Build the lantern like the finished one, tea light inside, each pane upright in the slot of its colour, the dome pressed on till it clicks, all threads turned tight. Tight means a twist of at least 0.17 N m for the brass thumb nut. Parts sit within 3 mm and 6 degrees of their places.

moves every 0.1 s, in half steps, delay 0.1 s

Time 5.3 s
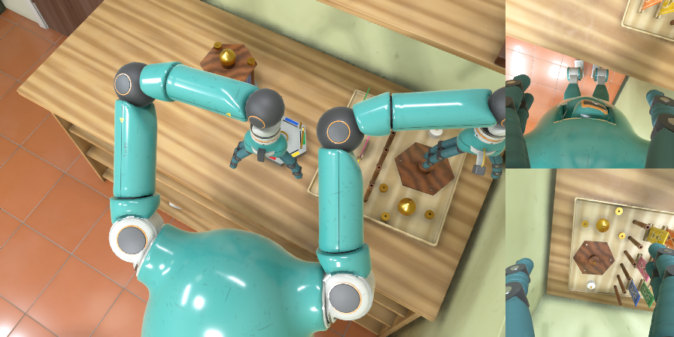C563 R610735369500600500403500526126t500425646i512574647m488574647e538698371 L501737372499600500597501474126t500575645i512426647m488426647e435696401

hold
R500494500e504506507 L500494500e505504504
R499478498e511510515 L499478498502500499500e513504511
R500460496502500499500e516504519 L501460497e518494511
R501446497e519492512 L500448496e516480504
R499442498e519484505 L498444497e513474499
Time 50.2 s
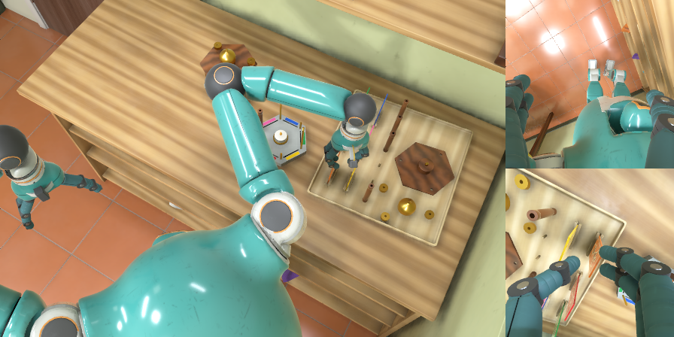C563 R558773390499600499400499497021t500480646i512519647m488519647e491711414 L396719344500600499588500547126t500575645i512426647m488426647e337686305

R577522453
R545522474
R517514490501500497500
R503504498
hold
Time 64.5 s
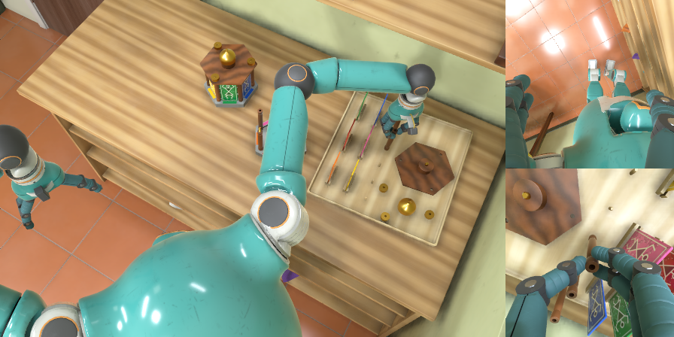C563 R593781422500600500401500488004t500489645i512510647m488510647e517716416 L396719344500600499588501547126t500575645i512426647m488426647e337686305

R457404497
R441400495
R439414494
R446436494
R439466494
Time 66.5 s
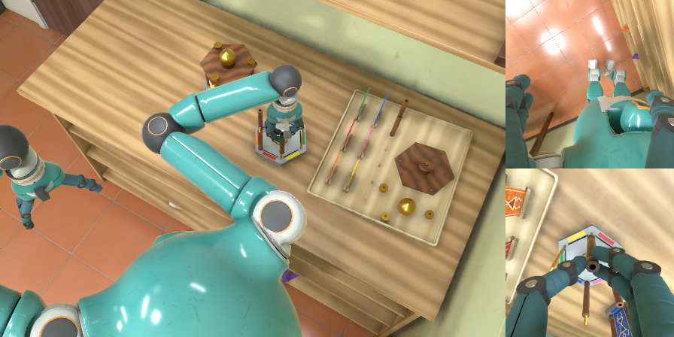C563 R513772414500600500401500488004t500489645i512510647m488510647e444722387 L396719344500600499588501547126t500575645i512426647m488426647e337686305

R500500500
R499502503
R498504504
hold
R500504500
R500508500
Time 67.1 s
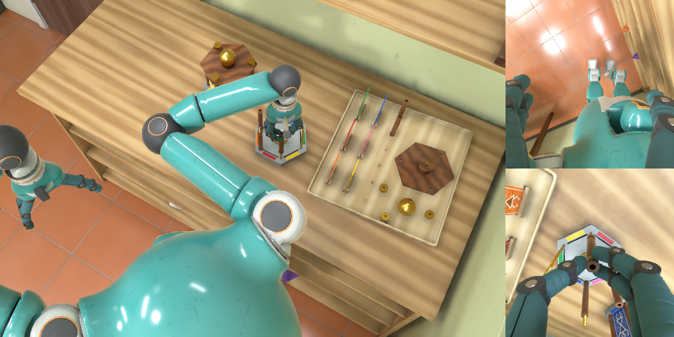C563 R513772415500600500401500488004t500489645i512510647m488510647e444723387 L396719344500600499588501547126t500575645i512426647m488426647e337686305

R500510500
R500510500
R500510500
R500512500
R500510500
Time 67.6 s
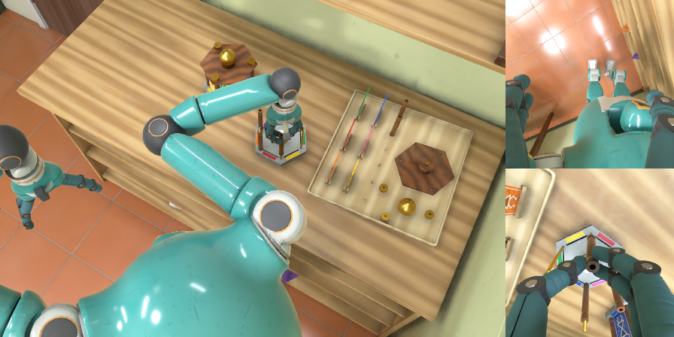C563 R513775415500600500401500488004t500489645i512510647m488510647e444725387 L396719344500600499588501547126t500575645i512426647m488426647e337686305

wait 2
R500500500
hold
R500502500
R501508497501500502500
R501516497
R502528499503500501500
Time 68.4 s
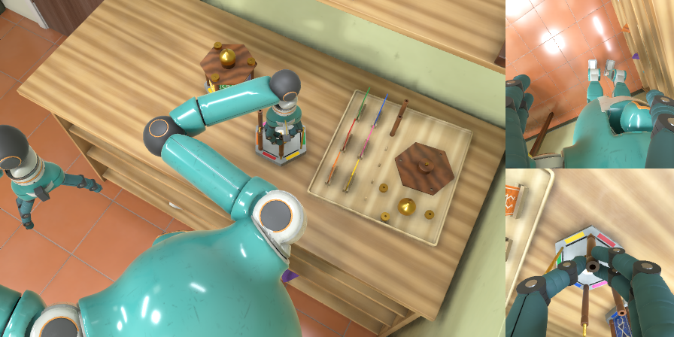C563 R513777415499600501401499488004t500489645i512510647m488510647e444726387 L396719344500600499588501547126t500575645i512426647m488426647e337686305

R502534499e499514498
R500524500
R500512500
R499506498
hold
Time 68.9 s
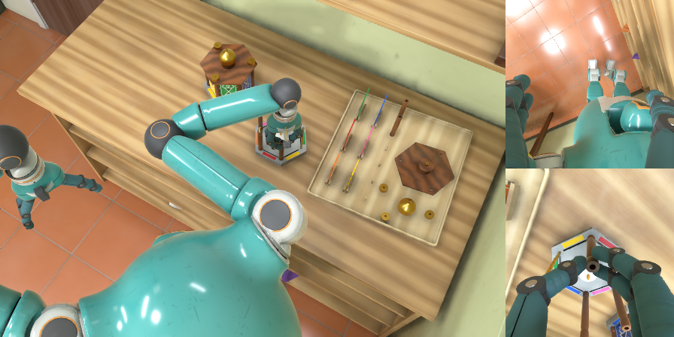C563 R513783415499600502401500488004t500489645i512510647m488510647e444729386 L396719344500600499588501547126t500575645i512426647m488426647e337686305

R500502500
hold
Rt500504499i500497499m500496499
Rt500501500i500499500m500499500
Rt500499500i500501500m500501500
Rt500498500i500502500m500502500
Rt500497500i500504500m500504500
Rt500496500i500505500m500505500
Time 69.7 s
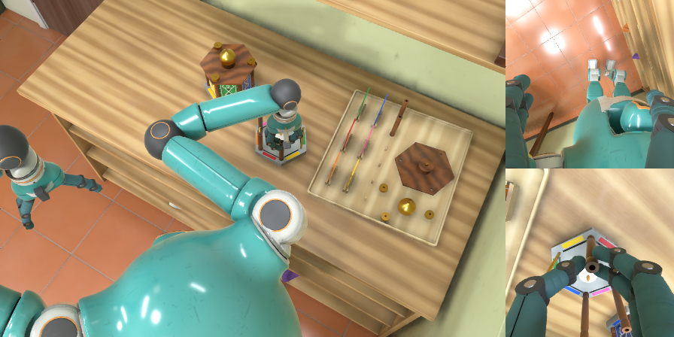C563 R513783415499600502401499488008t500487646i512512647m488512647e444729386 L396719344500600499588501547126t500575645i512426647m488426647e337686305

Rt500494500i500507500m500507500
Ri500505500
hold
hold
R500496500
R500476500
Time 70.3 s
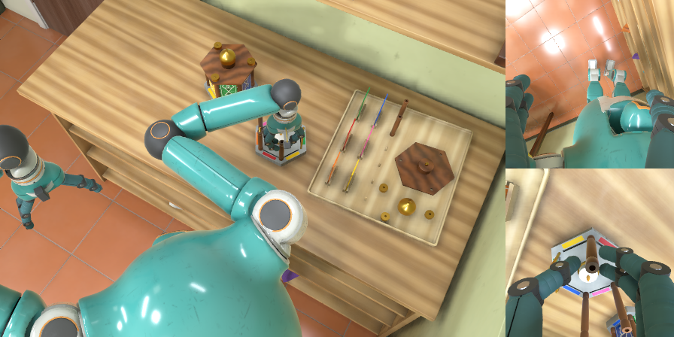C563 R513783414499600502401500488020t500481646i512518647m488519647e444729386 L396719344500600499588501547126t500575645i512426647m488426647e337686305

R500456500
R505448501
R518452503
R548460511
R578470519
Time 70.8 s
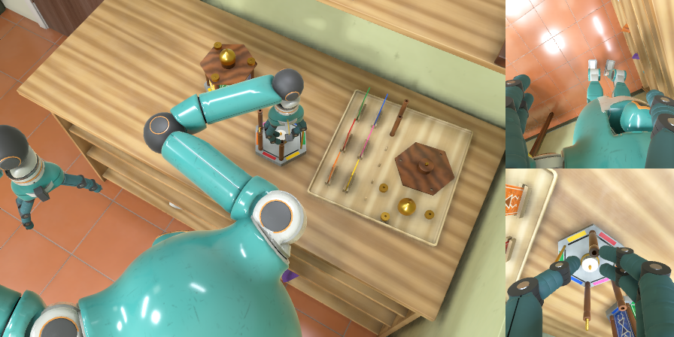C563 R518771416499600502401499488021t500481646i512518647m488519647e448721391 L396719344500600499588501547126t500575645i512426647m488426647e337686305

R597480524
R605486525e593478569
R610502526499500498500e599486563
R617514527
R623522528499500498500
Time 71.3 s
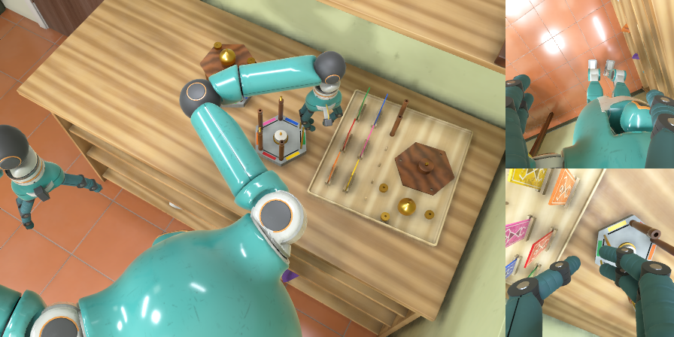C563 R547769423499600500401499488021t500481646i512518647m488519647e474717410 L396719344500600499588501547126t500575645i512426647m488426647e337686305

R623522528
R618524528
R613524527
R595524524
R578522519
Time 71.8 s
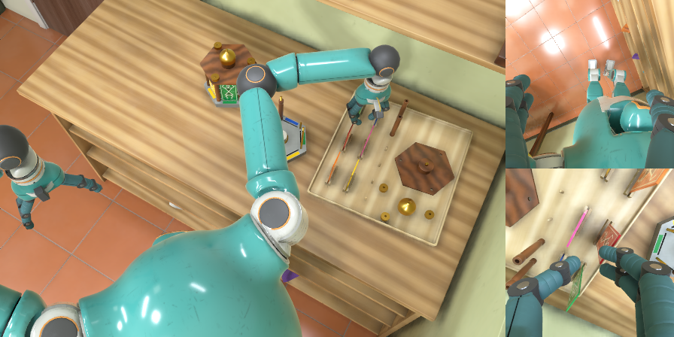C563 R576775430499600500401499488021t500481646i512518647m488519647e504720417 L396719344500600499588501547126t500575645i512426647m488426647e337686305

R586514521
R597504524
R580502518
R551504512500500500500
R525502507
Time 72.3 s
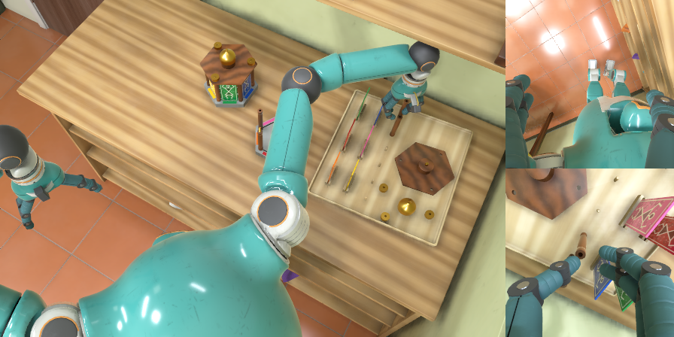C563 R599778435499600500401499488021t500481646i512518647m488519647e527722415 L396719344500600499588501547126t500575645i512426647m488426647e337686305

hold
hold
hold
R498510501
R498520501
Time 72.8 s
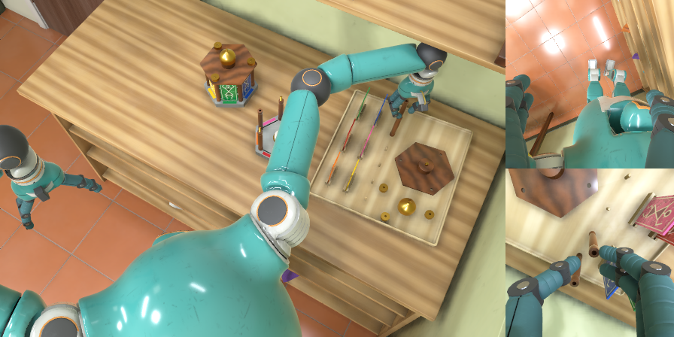C563 R600778435500600500401500488021t500481646i512518647m488519647e528722415 L396719344500600499588501547126t500575645i512426647m488426647e337686305

R500530500
R502534499
R500530500
R500522500
R500512500
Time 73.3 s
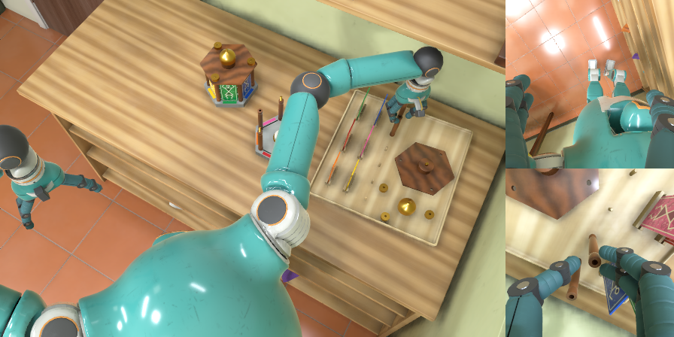C563 R599786436500600500401500488021t500481646i512518647m488519647e528726415 L396719344500600499588501547126t500575645i512426647m488426647e337686305

hold
hold
Rt500505500i500495500m500495500
Rt500506500i500494500m500494500
Rt500506500m500494500
Rt500506500i500494500m500494500
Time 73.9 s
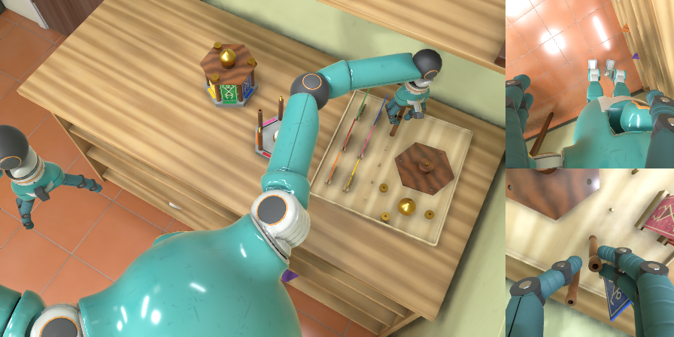C563 R599787436500600500401500488011t500486646i512514647m488514647e528727415 L396719344500600499588501547126t500575645i512426647m488426647e337686305

Rt500506500i500494500m500494500
Rt500506500i500494500m500494500
Rt500502499i500498499m500498499
Rt500505497i500496497m500496497
R500498500t500506496i500495497m500495497
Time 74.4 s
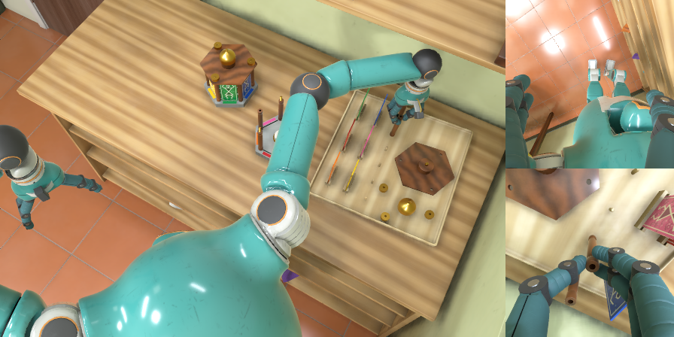C563 R599787436500600500401500488005t500489646i512511647m488510647e528726415 L396719344500600499588501547126t500575645i512426647m488426647e337686305

R500480500t500508497i500494498m500494498
R499462498
R497458495t500507498
R491462489
R474478471
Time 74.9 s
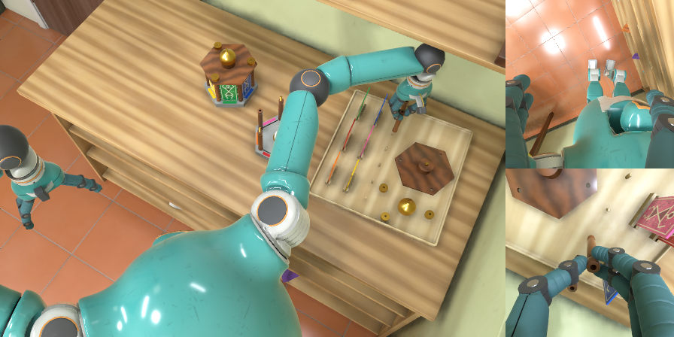C563 R599778434500600500401500488003t500490646i512510647m488510647e526722415 L396719344500600499588501547126t500575645i512426647m488426647e337686305

R457492453
R454490453
R457476462
R459448473
R455424482
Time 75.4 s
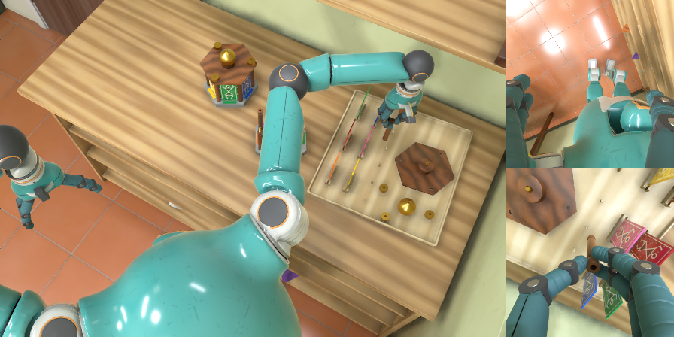C563 R586769423500600500401500488003t500490646i512510647m488510647e513718417 L396719344500600499588501547126t500575645i512426647m488426647e337686305

R451414491
R448418498
R446438499e447452489
R440462500e439458487
R419476501500500500500e419476484
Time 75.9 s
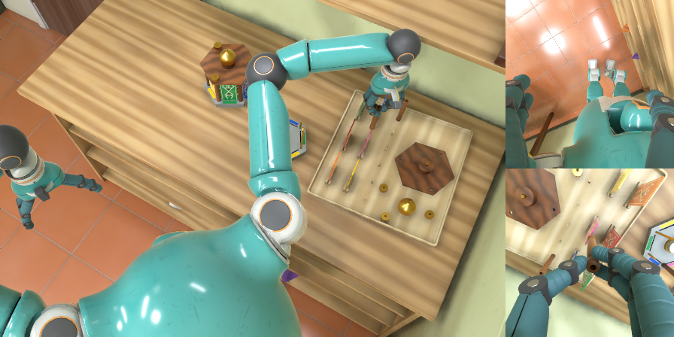C563 R570753422500600500401500488003t500490646i512510647m488510647e499706415 L396719344500600499588501547126t500575645i512426647m488426647e337686305

R395484503
R382484504e388482466
R381484502e389480456
R383484501e396492452
R393488502498500501500e408508454
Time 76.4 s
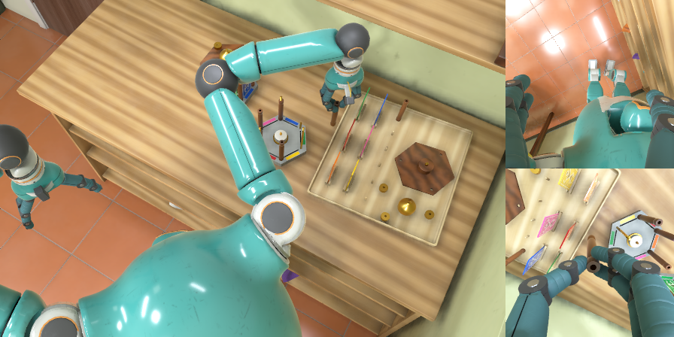C563 R542749422500600501401500488003t500490646i512510647m488510647e470703405 L396719344500600499588501547126t500575645i512426647m488426647e337686305

R416494503e433506460
R445502502e456494468
R474512499e479486480
R493520500e493492492
R500514500e499496498
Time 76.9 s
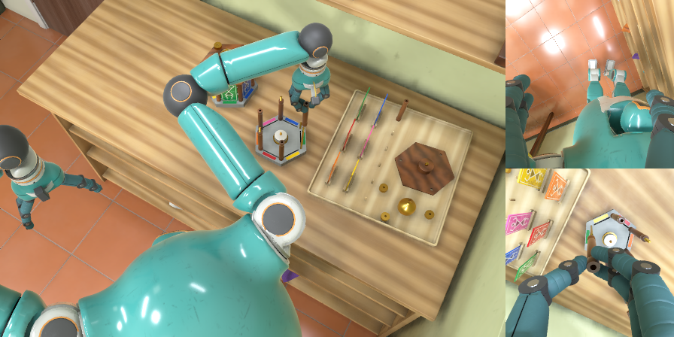C563 R529750422500600500401500488003t500490646i512510647m488510647e459703397 L396719344500600499588501547126t500575645i512426647m488426647e337686305

hold
hold
hold
R499502503
R499504503
R499506503
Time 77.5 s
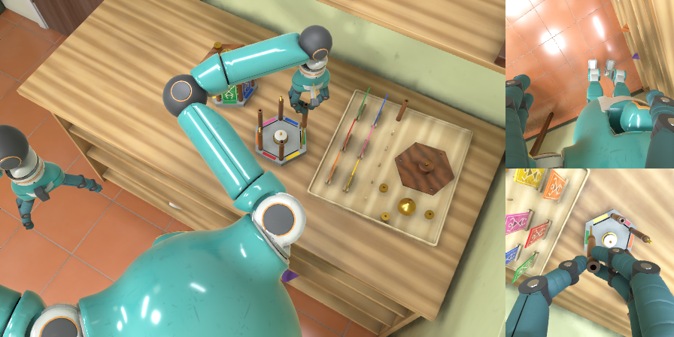C563 R529751423500600500401500488003t500490646i512510647m488510647e459703397 L396719344500600499588501547126t500575645i512426647m488426647e337686305

R500506500
R500508500
R500508500
R500510500
R500510500
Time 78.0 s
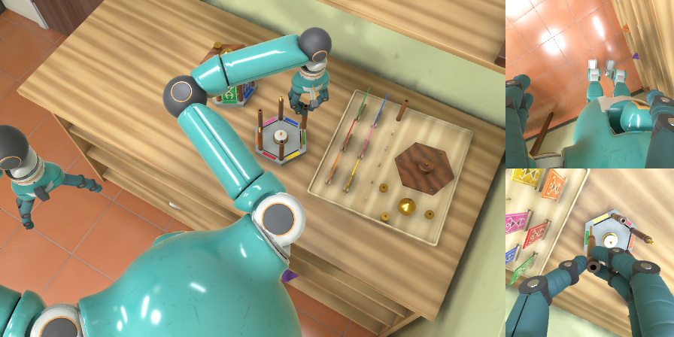C563 R529754423500600500401500488003t500490646i512510647m488510647e459704397 L396719344500600499588501547126t500575645i512426647m488426647e337686305

R500510500
R498510501501500502500
R498510501502500503500
R499508498
R500508500
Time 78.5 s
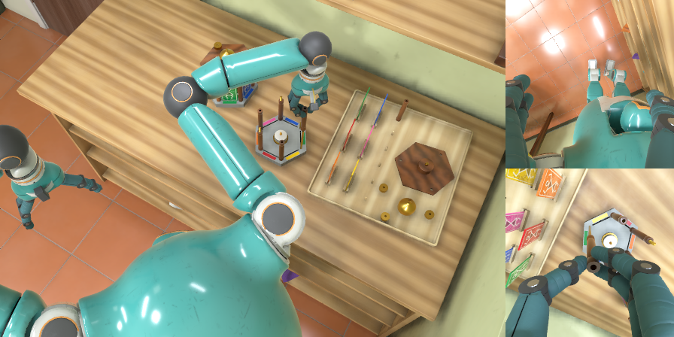C563 R528756423498600501401498488003t500490646i512510647m488510647e459705398 L396719344500600499588501547126t500575645i512426647m488426647e337686305

R498510501
R498510501
R498510501
R500510500
R500510500
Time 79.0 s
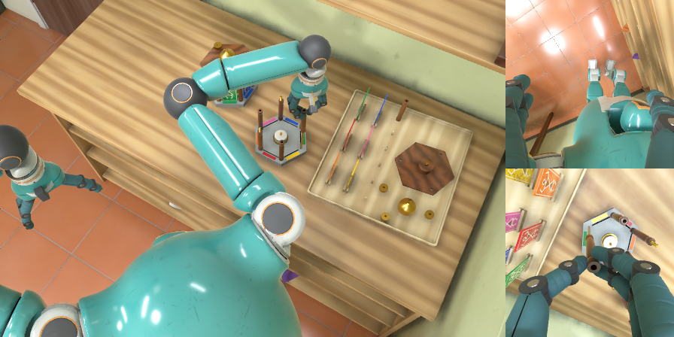C563 R528759423498600501401499488003t500490646i512510647m488510647e458707398 L396719344500600499588501547126t500575645i512426647m488426647e337686305

R500506500
hold
hold
R503516498
R505536497
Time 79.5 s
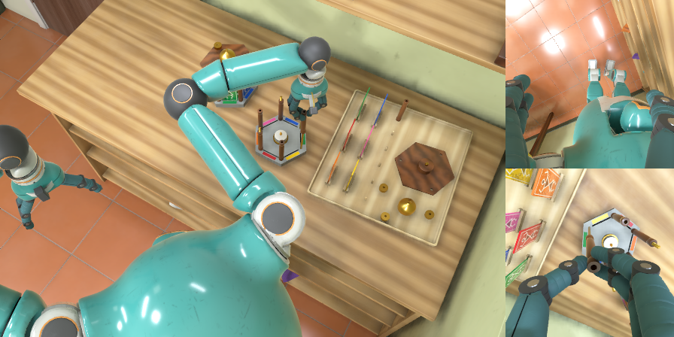C563 R528762423498600501401499488003t500490646i512510647m488510647e458708398 L396719344500600499588501547126t500575645i512426647m488426647e337686305

R505558497i500496498m500493497
R502572499
R502580499502500499500e498542504
R501576497
R499554498
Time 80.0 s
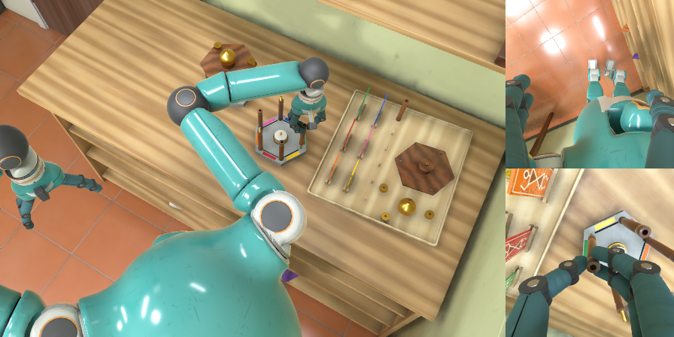C563 R529779423499600502401499488002t500490646i512510647m488510647e458718400 L396719344500600499588501547126t500575645i512426647m488426647e337685305

R500534500t500505498i500497500m500494498
Rt500506497i500497499
Rt500504498i500498500m500495498
Rt500505498i500498499m500494498
R500502500t500504498m500495498
Ri500499499m500496498
Rt500501500i500499500m500499500
Rt500499500i500501500m500501500
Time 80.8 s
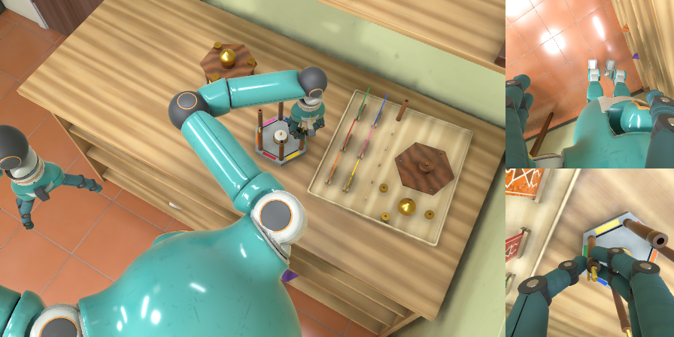C563 R529783423499600502401499488004t500489646i512510647m488512647e458721400 L396719344500600499588501547126t500575645i512426647m488426647e337685305

Rt500498500i500502500m500502500
Rt500497500i500504500m500503500
Rt500496500i500505500m500504500
Rt500493500i500509500m500508499
Ri500507500m500506499
Ri500504500m500503499
hold
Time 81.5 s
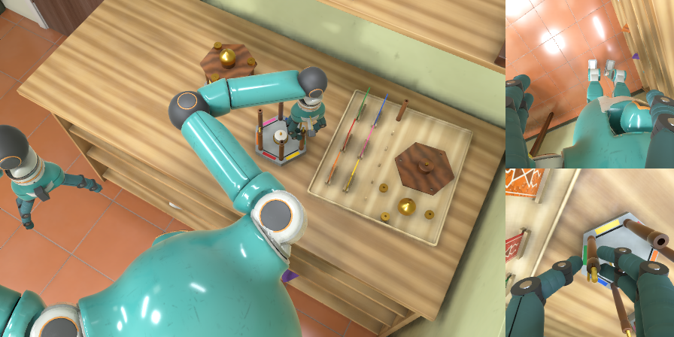C563 R529783423499600502401499488020t500481646i512519647m488519646e458721400 L396719344500600499588501547126t500575645i512426647m488426647e337685305

R500496500m500499500
R500472500
R500448500
R503434501
R508434502500498500500
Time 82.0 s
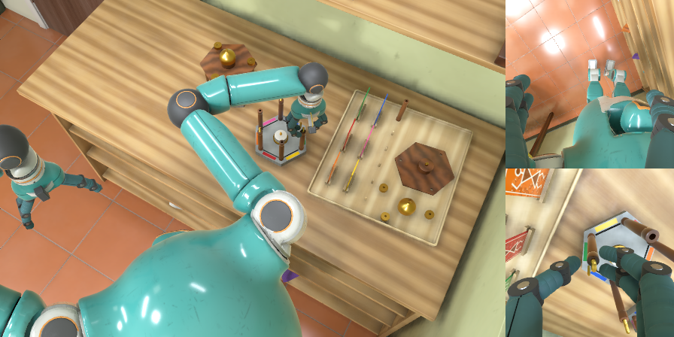C563 R529774423499600502401499488020t500481646i512519647m488518646e458716400 L396719344500600499588501547126t500575645i512426647m488426647e337685305

R532456511500496500500
R560484520498496501500
R590506531497494499500
R609520536499492498500e599502551
R617524538499492498500
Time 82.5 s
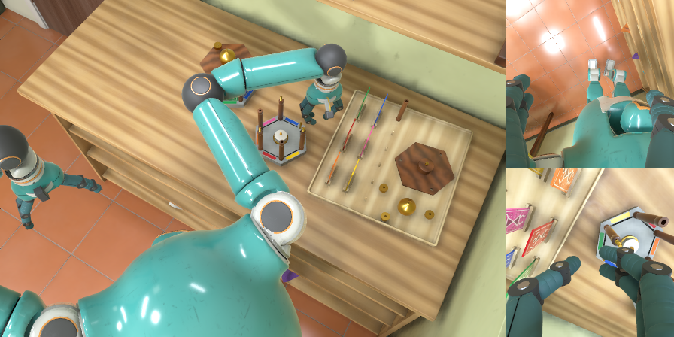C563 R544769428499600500401499484020t500481646i512519647m488518646e476713410 L396719344500600499588501547126t500575645i512426647m488426647e337685305

R612522537501494497500
R589526529502496499500
R566528522
R560522520
R569512523
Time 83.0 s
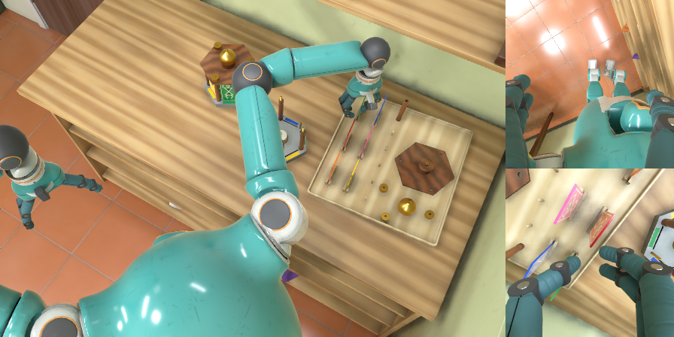C563 R571777437499600500402499480020t500481646i512519647m488518646e499717417 L396719344500600499588501547126t500575645i512426647m488426647e337686305

R589506529
R609502536
R612500537
R605502534
R583502528
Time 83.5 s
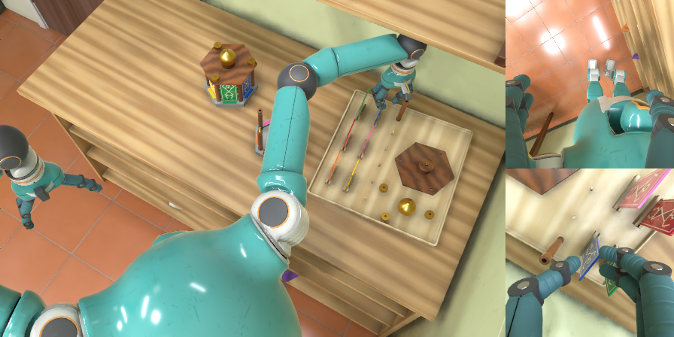C563 R595777445499600499402499480020t500481646i512519647m488518646e530720414 L396719344500600499588501547126t500575645i512426647m488426647e337686305

R558502520
R532502511
hold
hold
R500502500
